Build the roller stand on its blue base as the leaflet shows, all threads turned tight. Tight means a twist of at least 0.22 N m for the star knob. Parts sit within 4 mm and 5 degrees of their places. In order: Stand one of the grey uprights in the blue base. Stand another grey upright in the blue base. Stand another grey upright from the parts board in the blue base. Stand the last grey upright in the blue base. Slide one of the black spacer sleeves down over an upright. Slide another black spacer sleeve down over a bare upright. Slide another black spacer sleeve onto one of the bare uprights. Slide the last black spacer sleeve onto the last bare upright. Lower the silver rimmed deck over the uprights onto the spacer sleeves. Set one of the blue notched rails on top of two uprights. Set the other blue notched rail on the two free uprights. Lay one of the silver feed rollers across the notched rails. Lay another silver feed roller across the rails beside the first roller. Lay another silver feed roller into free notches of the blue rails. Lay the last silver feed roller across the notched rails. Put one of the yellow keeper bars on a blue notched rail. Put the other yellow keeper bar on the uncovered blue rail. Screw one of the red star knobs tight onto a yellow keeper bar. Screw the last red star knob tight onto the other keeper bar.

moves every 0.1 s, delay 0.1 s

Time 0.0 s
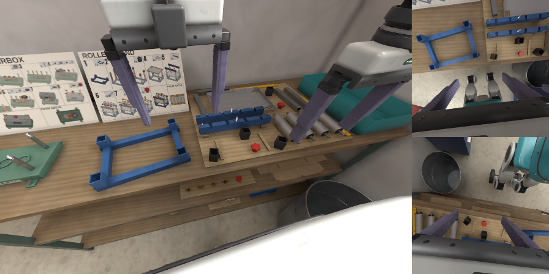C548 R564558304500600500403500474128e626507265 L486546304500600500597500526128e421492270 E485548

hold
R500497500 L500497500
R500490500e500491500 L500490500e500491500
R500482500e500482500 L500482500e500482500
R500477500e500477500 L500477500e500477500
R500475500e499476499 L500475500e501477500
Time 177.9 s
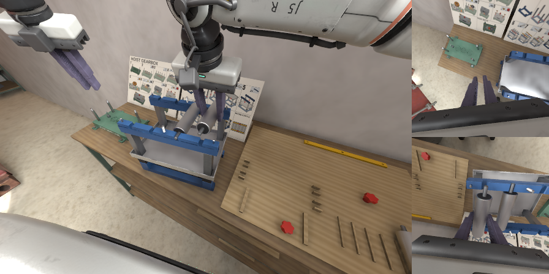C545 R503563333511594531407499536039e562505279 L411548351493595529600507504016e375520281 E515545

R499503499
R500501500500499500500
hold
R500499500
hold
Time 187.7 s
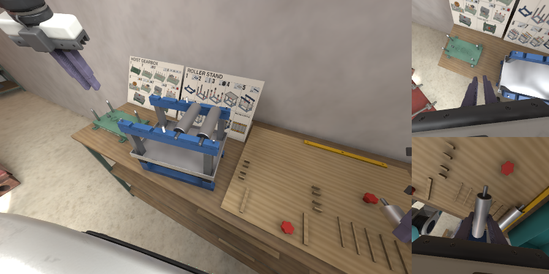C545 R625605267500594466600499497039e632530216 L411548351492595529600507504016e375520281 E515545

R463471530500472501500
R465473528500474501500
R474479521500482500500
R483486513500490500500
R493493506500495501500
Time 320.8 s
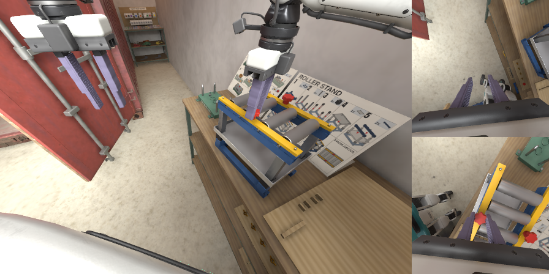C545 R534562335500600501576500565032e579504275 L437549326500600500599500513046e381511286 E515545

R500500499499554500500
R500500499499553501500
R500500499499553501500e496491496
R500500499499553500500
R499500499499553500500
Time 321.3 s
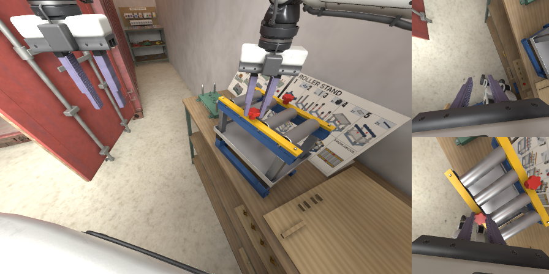C545 R534562335500600501596500471032e577500273 L437549326500600500599500513046e381511286 E515545

R499500499499553501500
R499500499500553501500
R499500499500554501500
R499500499500554501500
R499500499500553501500
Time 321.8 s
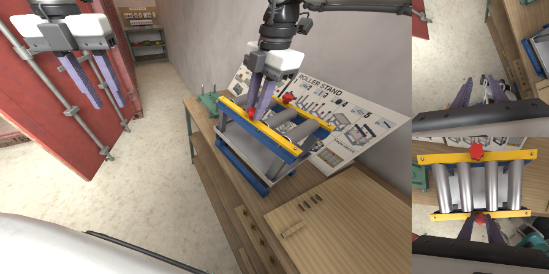C545 R534562335501600500526500403032e575496271 L437549326500600500599500513046e381511286 E515545

R499500499500553501500
R499500499500552500500e493490496
R499500500500535500500
R499500500500514501500
hold
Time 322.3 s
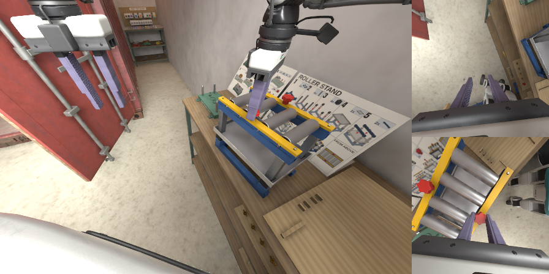C545 R534563334500600500441500419032e571493270 L437549326500600500599500513046e381511286 E515545

hold
R499500500500499501511
hold
hold
R501500500500500500500
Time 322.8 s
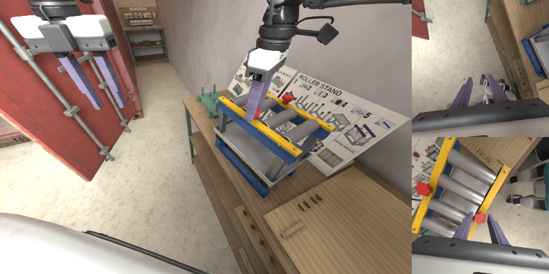C545 R534562334500600499439500421043e571492270 L437549326500600500599500513046e381511286 E515545

R501500500500492500500
R501500500500471500500
R500501500500454500500
R500501500500448500500
R500500500500447501500
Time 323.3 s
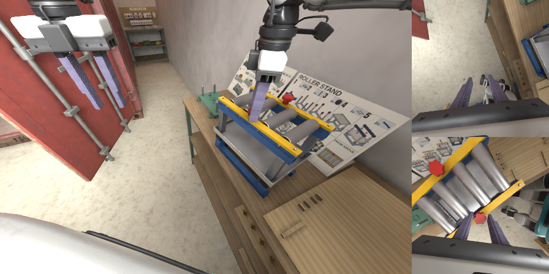C545 R534563334500600500483500401043e573494271 L437549326500600500599500513046e381511286 E515545

R500500500500447501500
R500500500500447500500
R500500500500447500500e501506503
R500500500500447500500
R500500500500446500500
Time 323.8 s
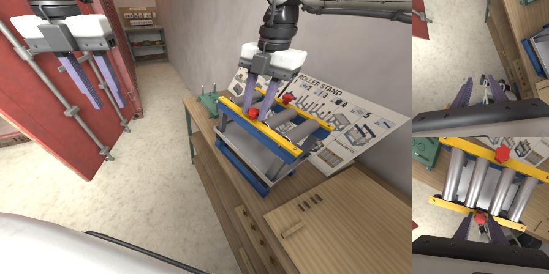C545 R534562334500600499574499433043e576499273 L437549326500600500599500513046e381511286 E515545

R501500500500446500500
R500500500500447500500
R500500500499447500500
R500500500499447501500
R500500500500447501500
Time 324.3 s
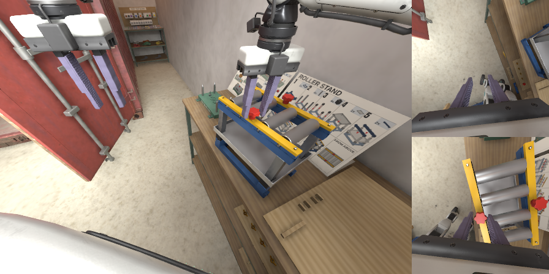C545 R534562334501600499596499528043e577503275 L437549326500600500599500513046e381511286 E515545

R500500500500447500500e502503501
R500500500500447500500
R500500501500447500500
R500500500499447500500
R500500500499447500500
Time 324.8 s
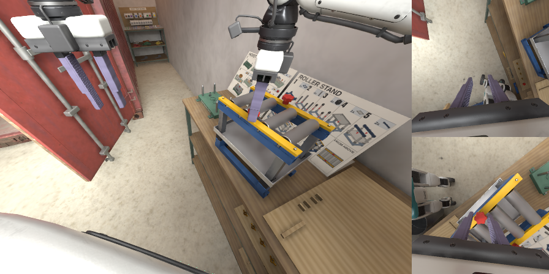C545 R534563334501600500528500596043e579506276 L437549326500600500599500513046e381511286 E515545

R500500500500447501500
R500500500500447501500
R500501500500447500500
R500500500500447500500
R500500500499446500500
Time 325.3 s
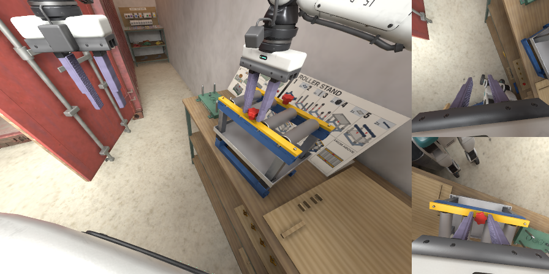C545 R534563334500600500434500575043e580510277 L437549326500600500599500513046e381511286 E515545

R500500500499446500500e498502501
R499500500500455500500
R500500500500476500500
hold
hold
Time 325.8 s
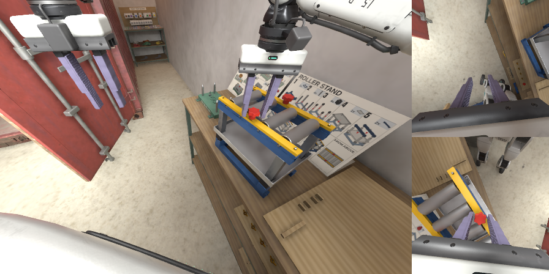C545 R534562334500600500401500513043e580511277 L437549326500600500599500513046e381511286 E515545

R500500500500500500460
R500500500500500500460
R500500500500500500460
hold
R500500500500501500467
hold
R500500500500508500500
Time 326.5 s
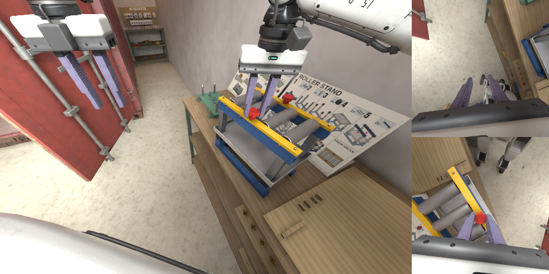C545 R534562334500600500401500513032e580511277 L437549326500600500599500513046e381511286 E515545

R500500500500528500500
R500500500500546500500
R500500500500553499500
R500500500500553499500
R500500500500553499500
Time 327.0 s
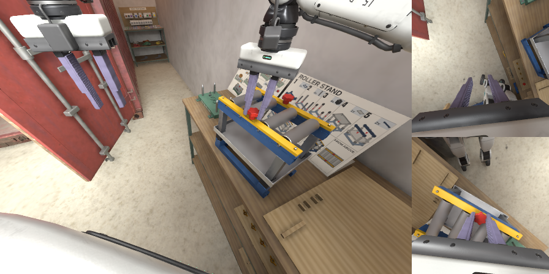C545 R534562334500600500425500566032e579510277 L437549326500600500599500513046e381511286 E515545

R501500500500553499500e499492497
R501500499500553499500
R501500499500554499500
R501500499500554498500
R501500499500553498500
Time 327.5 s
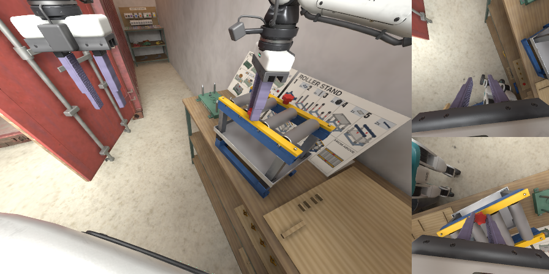C545 R534563335500600500516500599032e579507276 L437549326500600500599500513046e381511286 E515545

R501500499499553499500
R501500499499553499500
R500500499499553499500e494491498
R500500499499553499500
R500500498499553499500
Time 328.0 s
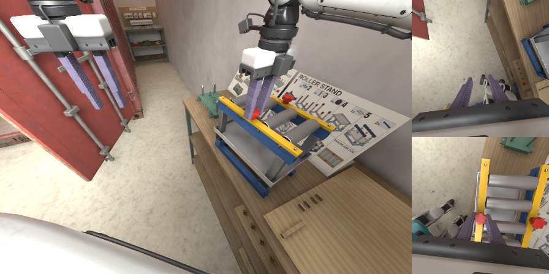C545 R534563335500600500592500540032e578504275 L437549326500600500599500513046e381511286 E515545

R500500498499553499500
R500500498499553499500
R500500498499553499500
R500500498499553500500
R500500499499554500500
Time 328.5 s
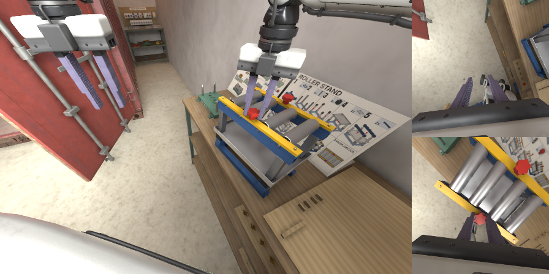C545 R534563335500600500583500444032e577500273 L437549326500600500599500513046e381511286 E515545

R499500499499554500500e492490497
R499500499499553500500
R499500499499553500500
R499500499499553500500
R499500499499553500500
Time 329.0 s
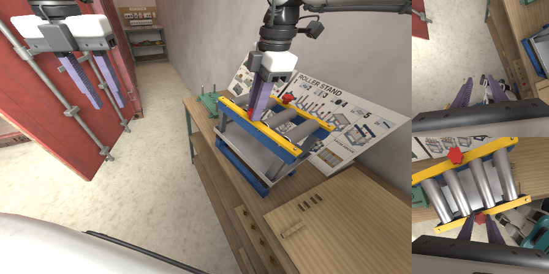C545 R534563335500600500497500400032e574495271 L437549326500600500599500513046e381511286 E515545

R499500499499545500500
R499500499499524500500
hold
hold
R499500500499500500511
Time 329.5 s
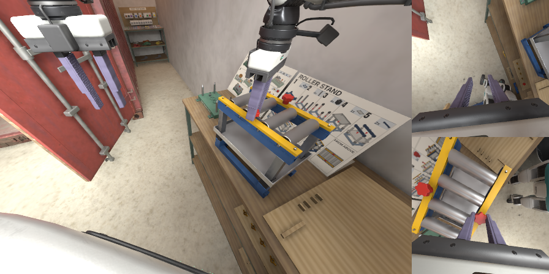C545 R534563334500600500439500420032e572493270 L437549326500600500599500513046e381511286 E515545

hold
hold
hold
hold
hold
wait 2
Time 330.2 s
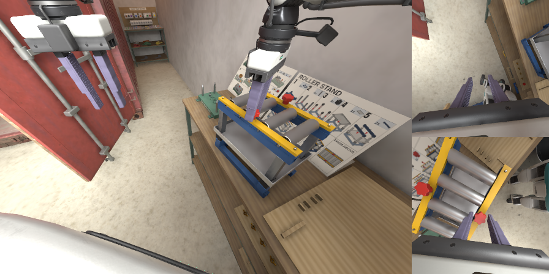C545 R534563335500600500439500421043e572493270 L437549326500600500599500513046e381511286 E515545

R501500499500498500500
R501500499500482500500
R501500500500461500500
R501500501500450500500
R500500501500447500500
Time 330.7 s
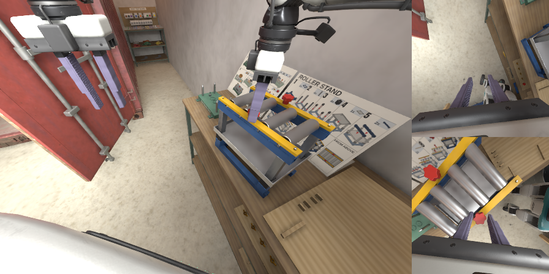C545 R534563334500600499474500403043e573494271 L437549326500600500599500513046e381511286 E515545

R500500500500447500500
R500500500500447500500
R500500500500446500500e503505502
R500500500500446500500
R500500500500447500500
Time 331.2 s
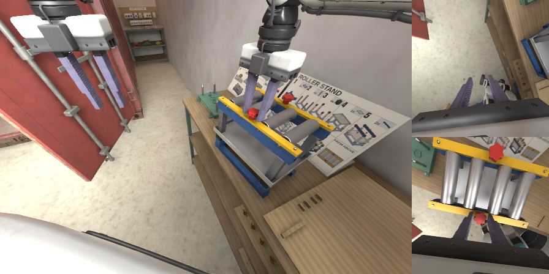C545 R534563334501600500568499427043e576499273 L437549326500600500599500513046e381511286 E515545

R500500500500447500500
R500500500500447500500
R500500500500447500500
R500500500500447500500
R500500500500447500500
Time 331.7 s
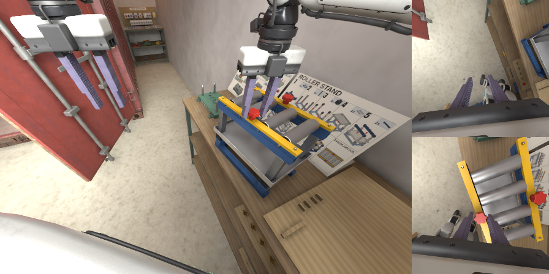C545 R534563334501600501598499518043e578503274 L437549326500600500599500513046e381511286 E515545

R500500500500447500500
R500501500500447500500e501504502
R500500500500447500500
R500499500500447500500
R500500500499447500500
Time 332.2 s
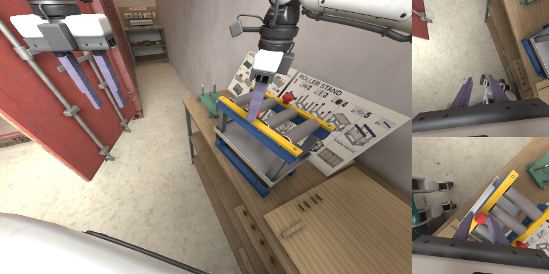C545 R534562334500600501537499593043e580506275 L437549326500600500599500513046e381511286 E515545

R500501500499447500500
R499500501500447500500
R500500500500447500500
R500500500500446500500
R500500500500446500500
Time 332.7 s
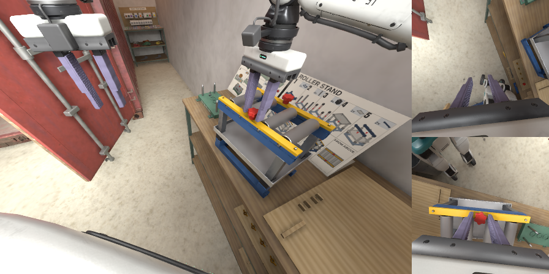C545 R534562334499600500442499581043e580510277 L437549326500600500599500513046e381511286 E515545

R500500500500447500500
R500500500500449500500e499501501
R500500500500465500500
R500500500500486500500
hold
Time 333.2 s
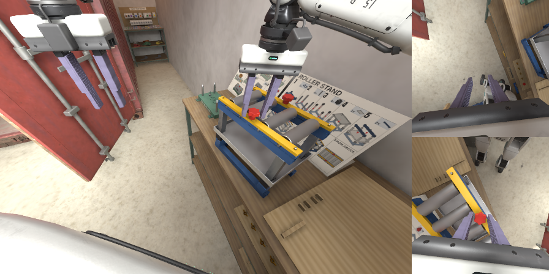C545 R534562334499600500401499513043e580512277 L437549326500600500599500513046e381511286 E515545

R500500500500500500460
R500500500500500500460
R500500500500500500460
hold
R500500500500501500490
R500500500500501500490
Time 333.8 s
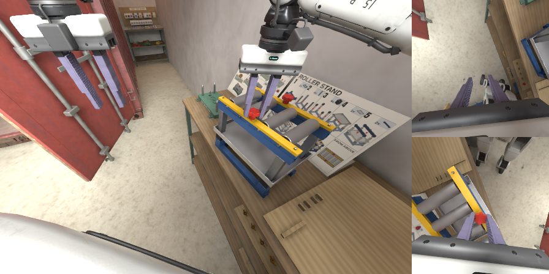C545 R534562334499600500401499512032e580512277 L437549326500600500599500513046e381511286 E515545

R500500500500501500490
R500500500500517500500
R500500500500538500500
R500500500500549500500
R500500500500551500500
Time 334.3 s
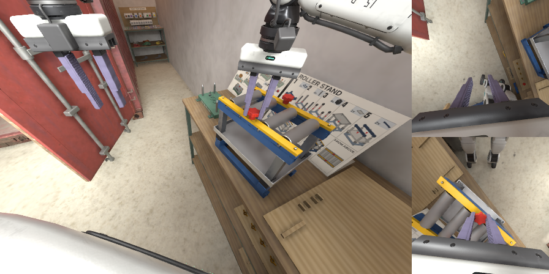C545 R534563335499600500412499548032e580511277 L437549326500600500599500513046e381511286 E515545

R500500500500551500500
R500500500500551500500
R500500500500551500500
R500500500500551500500e498492498
R500500500500552500500
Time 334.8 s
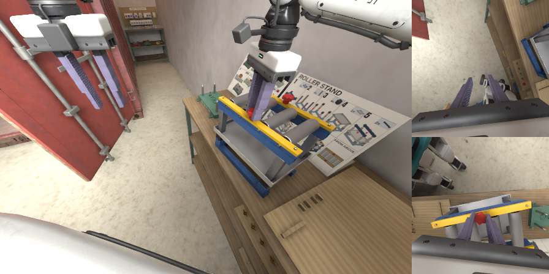C545 R534563335499600501490499599032e580509276 L437549326500600500599500513046e381511286 E515545

R500500499500552500500
R500500499500551500500
R500500499500551500500
R500500499500551500500
R500500499500551500500e497492497
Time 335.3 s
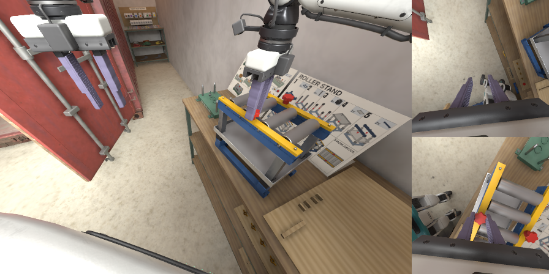C545 R534563335500600501576499565032e579506275 L437549326500600500599500513046e381511286 E515545

R500500499500551500500
R500500499500551500500
R500500499500551500500
R500500499500552500500
R500500499500552500500
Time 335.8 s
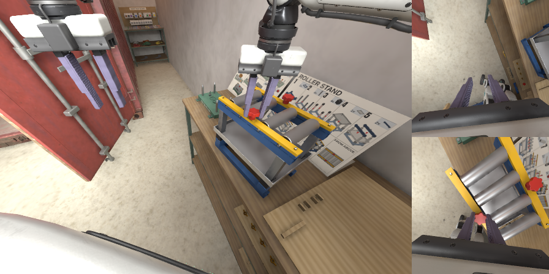C545 R534563335501600501597499474032e578502274 L437549326500600500599500513046e381511286 E515545

R500500499500551500500e496490496
R500500499500548500500
R500500499500544500500
R499500499500539500500
R499500499500535500500
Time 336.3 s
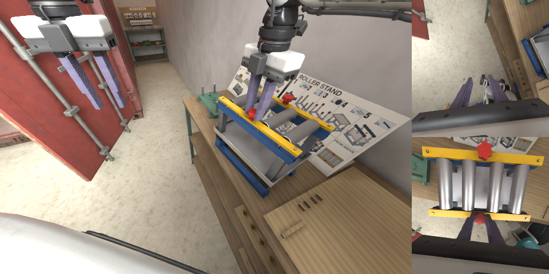C545 R534563335501600500540499408032e575498272 L437549326500600500599500513046e381511286 E515545

R499500499500531500500
R499500499500527500500
R500500499500523500500
R500500499500519500500
R499500499500515500500
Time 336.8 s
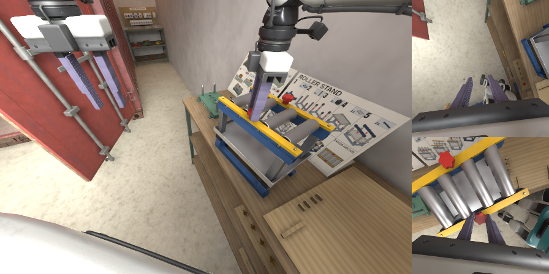C545 R534563334500600499489499401032e574496271 L437549326500600500599500513046e381511286 E515545

R499500499500512500500
R500500500500508500500
hold
hold
R500500500500501500514
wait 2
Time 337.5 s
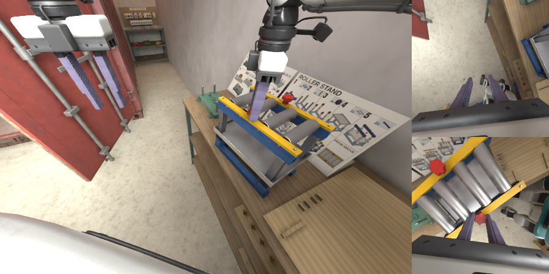C545 R534563335500600499476499403032e574495271 L437549326500600500599500513046e381511286 E515545

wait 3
R500500500
hold
hold
R500494500
R500488500500500500514
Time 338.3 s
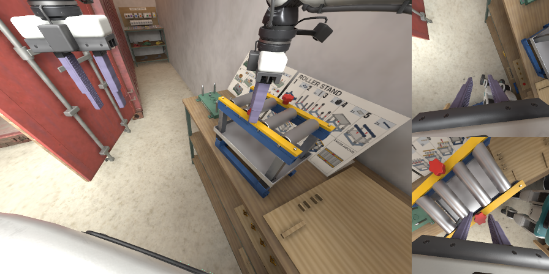C545 R534563334500600499475499403046e574495271 L437549326500600500599500513046e381511286 E515545

R499481499
R500475498
R501470492
R502466485
R504464481
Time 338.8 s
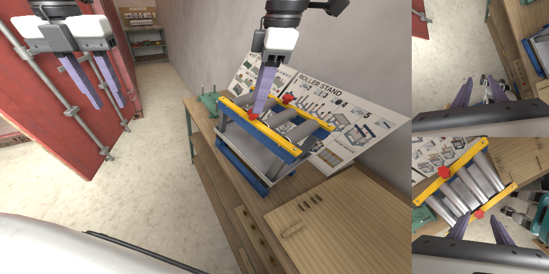C545 R534552333500600500475500403060e572492269 L437549326500600500599500513046e381511286 E515545

R504465481
R502474486
R501484492
R501493497
hold
